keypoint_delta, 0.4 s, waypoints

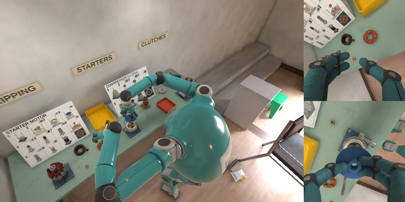R -163 927 687, 1 100 0, 94 -1 -34, 18, tips 0 -19 129, 12 16 131, -12 16 131. L -312 846 466, -54 82 19, 84 52 13, 19, tips 0 19 145, 12 -17 146, -12 -17 146. Base. Camera 1087, 0 73 68, 100 0 0

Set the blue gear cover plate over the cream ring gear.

R501571500512500495484501505t500504499i500496498m500495498 L500500500t500500500i500500500m500500500 B500500500
